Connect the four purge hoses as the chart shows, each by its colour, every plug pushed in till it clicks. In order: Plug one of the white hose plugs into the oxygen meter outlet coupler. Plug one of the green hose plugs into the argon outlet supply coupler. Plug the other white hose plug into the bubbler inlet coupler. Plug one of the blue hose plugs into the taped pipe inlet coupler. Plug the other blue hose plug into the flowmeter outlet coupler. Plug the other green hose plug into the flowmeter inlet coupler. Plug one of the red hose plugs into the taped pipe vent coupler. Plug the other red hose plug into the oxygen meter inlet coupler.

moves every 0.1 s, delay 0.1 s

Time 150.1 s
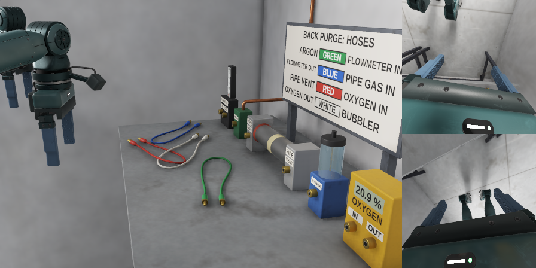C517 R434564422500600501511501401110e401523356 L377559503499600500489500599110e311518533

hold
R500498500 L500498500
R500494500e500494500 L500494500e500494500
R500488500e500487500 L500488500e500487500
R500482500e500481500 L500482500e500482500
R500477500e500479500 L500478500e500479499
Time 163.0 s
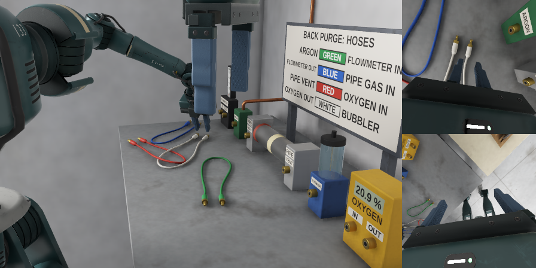C517 R511522354501600501465501406110e451481310 L502596560515591539593500464028e427512524

hold
hold
L501504505
L502509510
L504514514500501500500
L505516516
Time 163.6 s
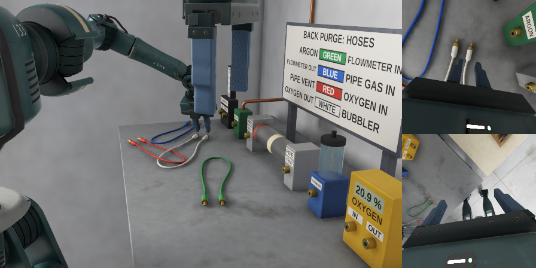C517 R511522354501600501465501406110e451481310 L502599563515591539593500464028e429513524

L504516514
L503515508
L501511503
L500507502
L500504501
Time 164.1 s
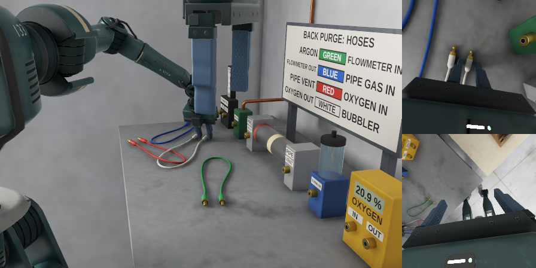C517 R511522354501600501465501406110e451481310 L504606568515591539593500463028e436515524

hold
hold
L500500500500500500472
hold
hold
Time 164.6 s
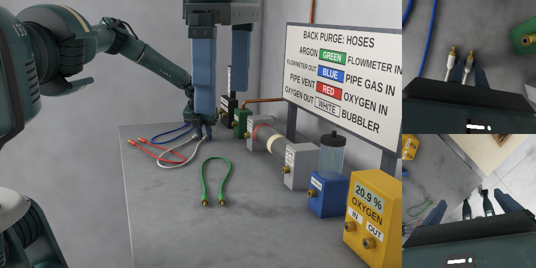C517 R511522354501600501465501406110e451481310 L504607568515591539593500463019e436515524

hold
hold
hold
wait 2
L500495500
L500489499
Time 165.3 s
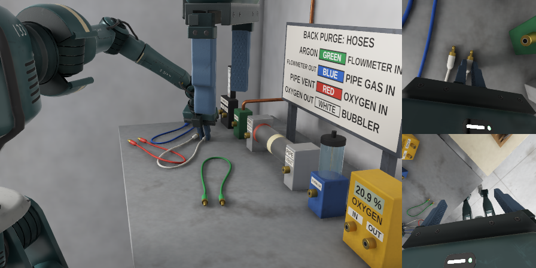C517 R511522354501600501465501406110e451481310 L504607568515591539593500463012e436515524

L499481498e486499501
L499475495500501500500
L499475484500503500500
L498479471500504500500
L497484459500505500500
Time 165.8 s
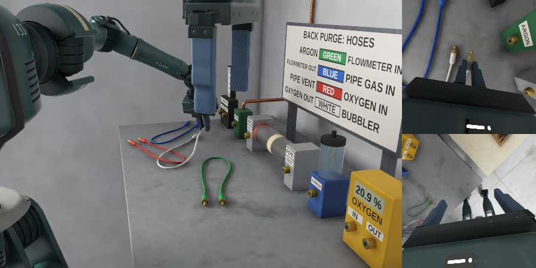C517 R511522354501600501465501406110e451481310 L504597565516591539592500462012e429513524

L497487451500506500500e482495499
L497489447500507500500e484498499
L497490446499508500500
L497490446499507501500
L498490446499507501500
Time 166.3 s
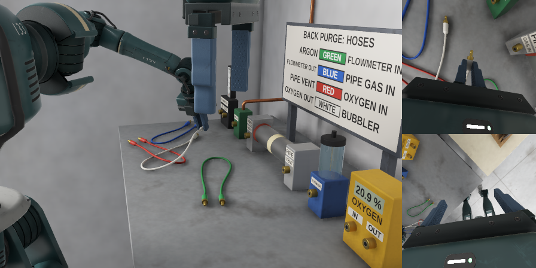C517 R511522354501600501465501406110e452481310 L502589539521590537587500451012e421510524

L501492445500507500500
L505494446500507500500e512505502
L510497447499507501500
L515499447499507501500
L517501447500507500500
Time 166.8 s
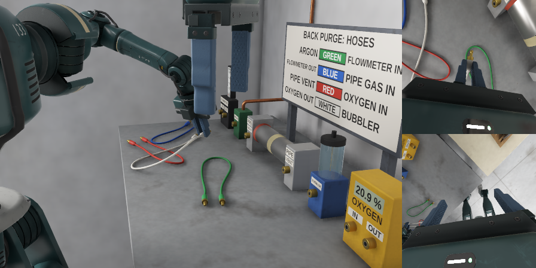C517 R511522354501600501465501406110e451481310 L504585510525591534580500440012e426511524

L517501446500508500500
L517500447500508500500
L517500447500507500500
L517500447499507500500
L517500446499507500500
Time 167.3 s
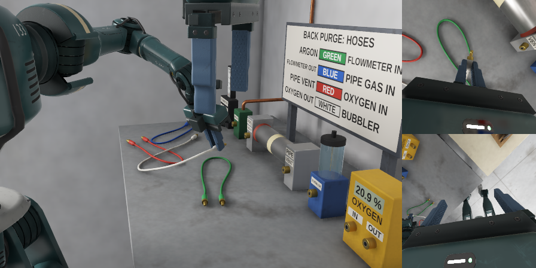C517 R511522354501600501465501406110e451481310 L513585481530591530571500430012e451516522

L517500447500507500500
L517501446500507500500e549509472
L517500447499507500500e546507466
L517499446499507500500e543505464
L516500447500507500500
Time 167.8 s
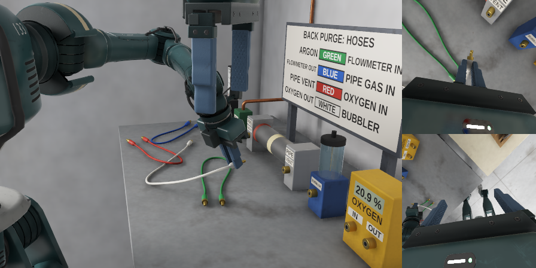C517 R511522354501600501465501406110e452481310 L523585452533591525561500421012e477521508

L517500447500508500500
L519500448499508500500
L521500450499507500500
L524500451499507500500
L525500451500507500500
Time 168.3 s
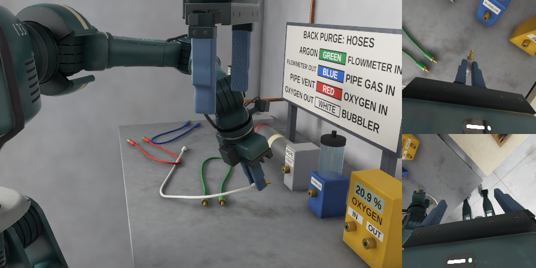C517 R511522354501600501465501406110e452481310 L533585425536591521550500413012e496525487

L525500452500507499500
L526499452499507499500
L526500452499507500500
L525501455499507500500
L525506465499507499500e505500464
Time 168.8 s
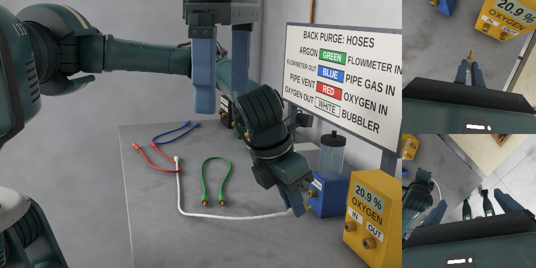C517 R511522354501600501465501406110e451481310 L547585399538591516539500408012e505527463

L524511477499507499500
L522517490500506499500
L519521499500505499500
L515518503499504500500
L511512504499503500500
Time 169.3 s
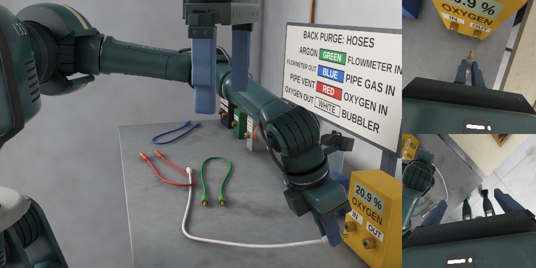C517 R511522354501600501465501406110e452481310 L559592388540591512528500404012e506529450

L506506503
L503502502
hold
hold
hold
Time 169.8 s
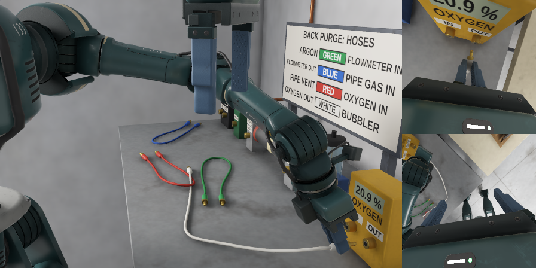C517 R511522354501600501465501406110e451481310 L562595389540591510525499403012e506530450

hold
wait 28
L503500499501501501500
L505500499
L507500499500501501500
L508501500499501502500
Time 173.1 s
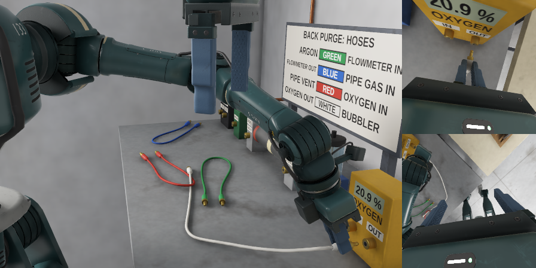C517 R511522354501600501465501406110e451481310 L563595389540591510524500403012e506530449

L507501501
L507500502500500500500
L507500502
L508500502
L509500502
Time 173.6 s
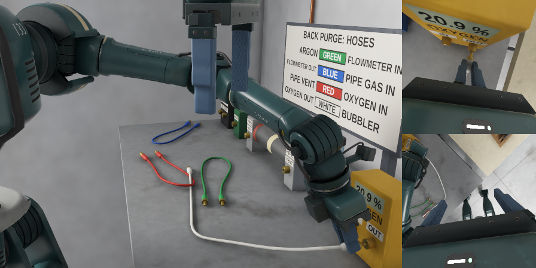C517 R511522354501600501465501406110e451481310 L567595389538592509523500403012e506531447

L511500502
L512500502
L514500503
L516500504
L515499503
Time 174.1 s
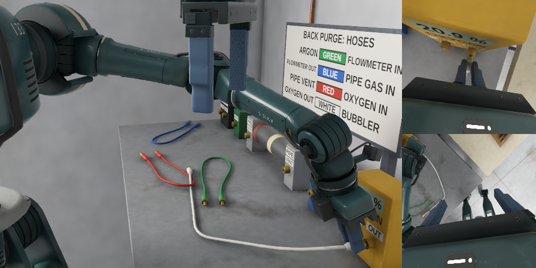C517 R510522354501600501465501406110e451481310 L569595390536593510524501403012e506531445

L514499503
hold
hold
L513499503
L509499502
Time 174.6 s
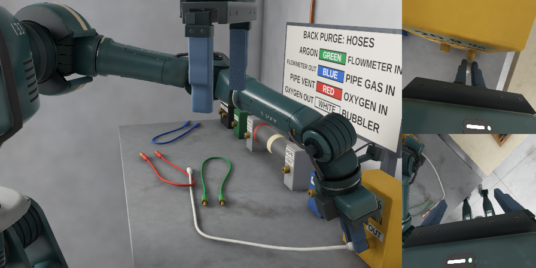C517 R510522354501600501465501406110e451481310 L570596390535593510523501403012e506531444

L505499501
L501499500
L497499499
hold
hold
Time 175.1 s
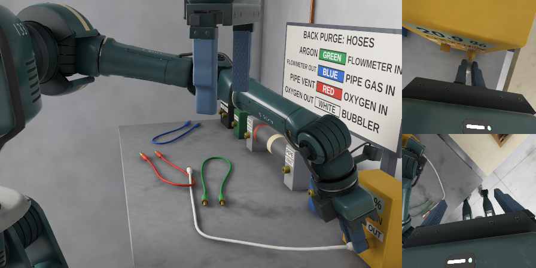C517 R511522354500600501465501406110e452481310 L570596390539592509523500403012e506531446

hold
L499499499
L501499500500500501516
L502499500
hold
hold
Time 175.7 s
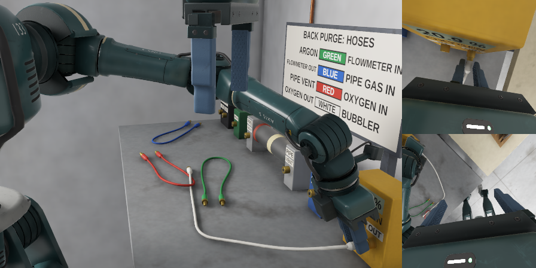C517 R511522354501600501465501406110e451481310 L570595390538592509523500403025e506531446

L499499500
L498495500
L496490500
L492484500500501500500
L488479502500503500500
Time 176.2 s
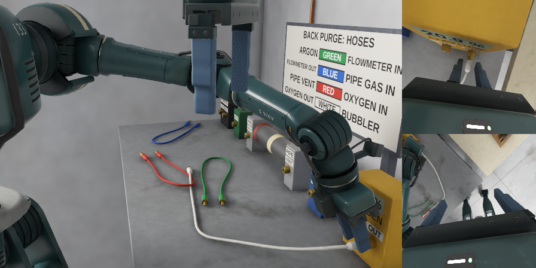C517 R511522354501600501465501406110e451481310 L570593390538592509523500403028e506530446

L484480511500509500500
L480487522500516500500
L476495534500522500500
L473499541500527500500
L471502543500529500500
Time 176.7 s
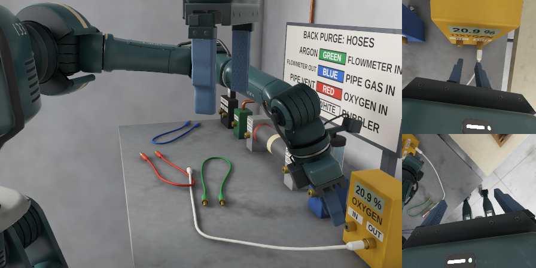C517 R511522354501600501465501406110e452481310 L560585398540592501502500400028e505525466

L470502544500529500500
L470503545500530500500e465492561
L470503545500530500500e461490556
L469502545500530500500
L469502545499529500500
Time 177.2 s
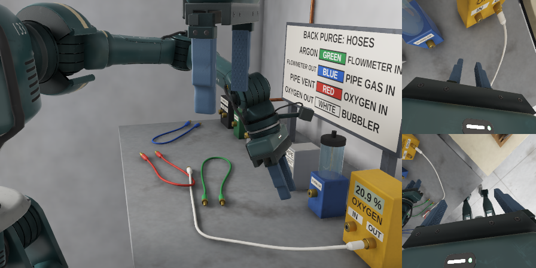C517 R511522354501600501465501406110e452481310 L544586422536591480450501413028e488522498

L469502544499529500500
L469502545500530500500
L469502545500530500500
L469502545500529501500
L470504542499528501500
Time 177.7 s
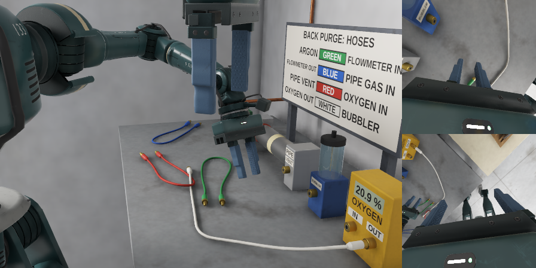C517 R511522354501600501465501406110e451481310 L527587446521591464412501452028e463519517

L473506536499526500500
L481513523500521500500
L489517509500516500500
L495518500500510500500
L499514496501505500500
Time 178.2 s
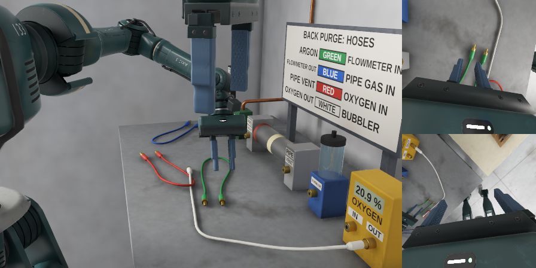C517 R511522354501600501465501406110e451481310 L515592460504591458400501492028e452516521

L500508496
L500503498500501500500
hold
hold
L499504497
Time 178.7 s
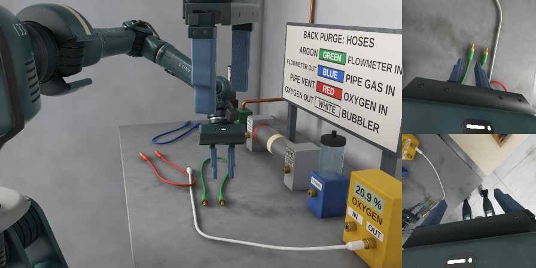C517 R511522354501600501465501406110e451481310 L514596459502591458400501497028e454517520

L499509493
L498514489500500501500
L498517487
L499518490
L500515494
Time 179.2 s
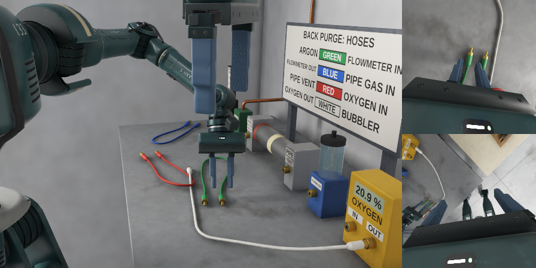C517 R511522354501600501465501406110e451481310 L514601455501591458400500497028e458518519

L500511497
L500508499
hold
hold
L500500500500500500472
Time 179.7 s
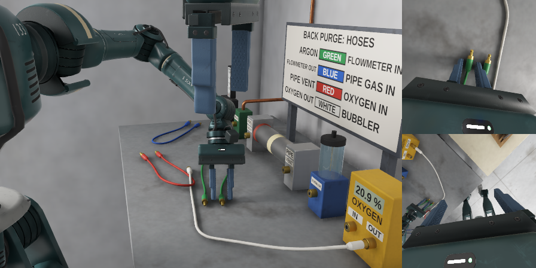C517 R511522354501600501465501406110e452481310 L513607453501591458400500497028e461520518

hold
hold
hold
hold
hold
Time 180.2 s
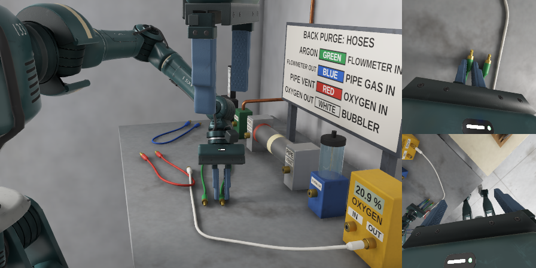C517 R511522354501600501465501406110e451481310 L513607453501591458400500497013e461520518

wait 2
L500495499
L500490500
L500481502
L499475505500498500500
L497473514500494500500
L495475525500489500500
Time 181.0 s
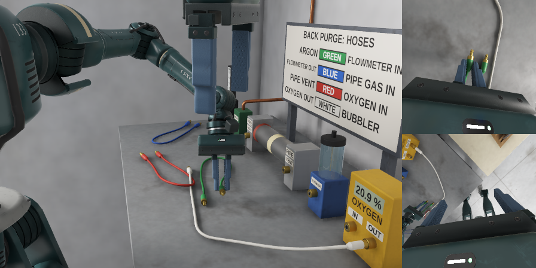C517 R511522354501600501465501406110e452481310 L513599454502591458400500496014e458518519

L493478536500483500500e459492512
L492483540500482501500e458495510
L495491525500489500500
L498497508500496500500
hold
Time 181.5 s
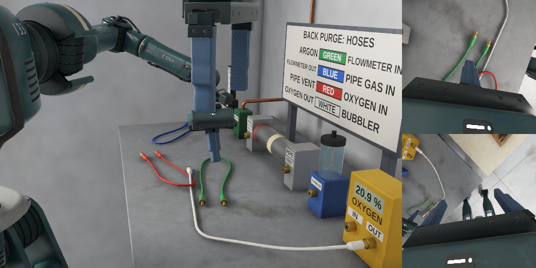C517 R511522354501600501465501406110e452480310 L510589470512591460404500471000e440514524

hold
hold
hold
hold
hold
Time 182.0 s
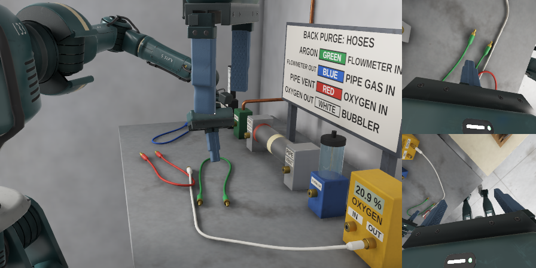C517 R511522354501600501465501406110e452481310 L510589470512591460404500471000e439514524

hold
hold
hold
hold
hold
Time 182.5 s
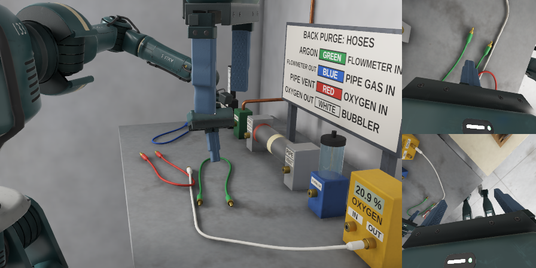C517 R511522354501600501465501406110e452481310 L510589470512591460404500471000e439514524

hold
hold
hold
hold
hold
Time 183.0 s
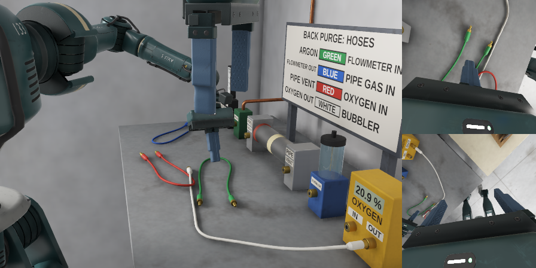C517 R511522354501600501465501406110e452481310 L510589470512591460404500471000e439514524

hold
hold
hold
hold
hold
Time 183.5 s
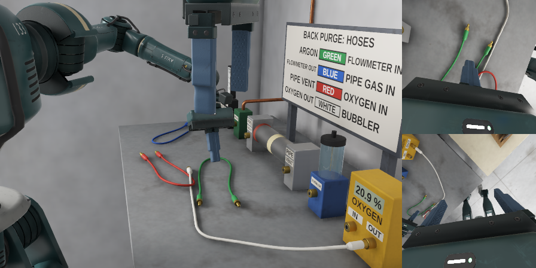C517 R511522354501600501465501406110e451481310 L510589470512591460404500471000e439514524

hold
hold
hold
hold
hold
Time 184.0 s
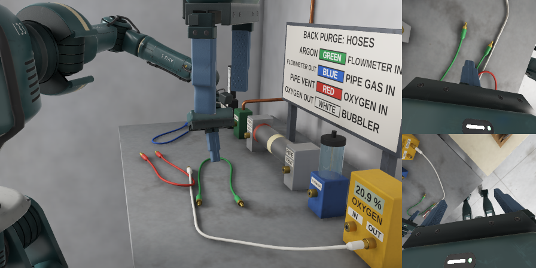C517 R511522354501600501465501406110e452481310 L510589470512591460404500471000e439514524

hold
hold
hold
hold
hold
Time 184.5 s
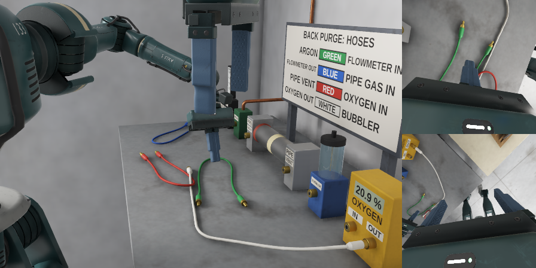C517 R511522354501600501465501406110e451481310 L510589470512591460404500471000e439514524

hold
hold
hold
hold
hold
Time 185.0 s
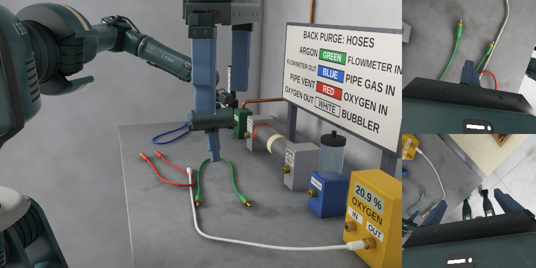C517 R511522354501600501465501406110e452481310 L510589470512591460404500471000e439514524

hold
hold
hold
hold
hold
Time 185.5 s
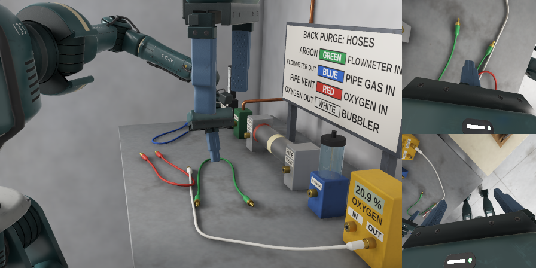C517 R511522354501600501465501406110e452481310 L510589470512591460404500471000e439514524

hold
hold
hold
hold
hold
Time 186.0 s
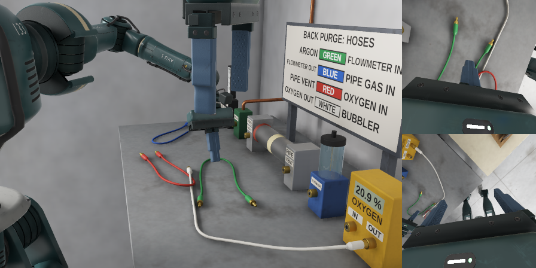C517 R511522354501600501465501406110e451481310 L510589470512591460404500471000e439514524

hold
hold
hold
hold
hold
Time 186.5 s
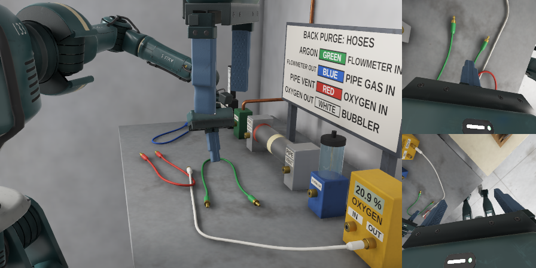C517 R511522354501600501465501406110e452481310 L510589470512591460404500471000e439514524

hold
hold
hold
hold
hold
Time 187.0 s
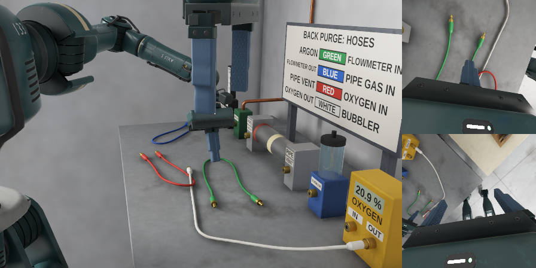C517 R511522354501600501465501406110e451481310 L510589470512591460404500471000e439514524

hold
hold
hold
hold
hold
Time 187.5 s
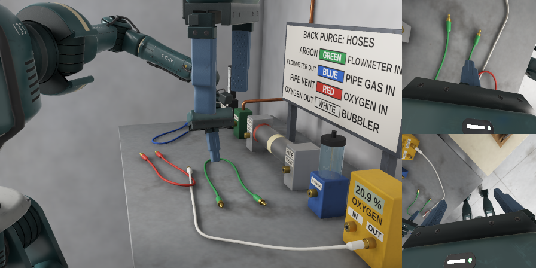C517 R511522354501600501465501406110e451481310 L510589470512591460404500471000e439514524

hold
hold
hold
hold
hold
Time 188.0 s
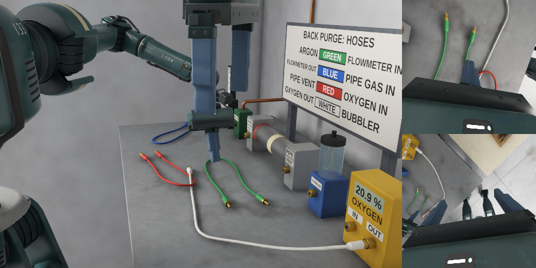C517 R511522354501600501465501406110e452481310 L510589470512591460404500471000e439514524

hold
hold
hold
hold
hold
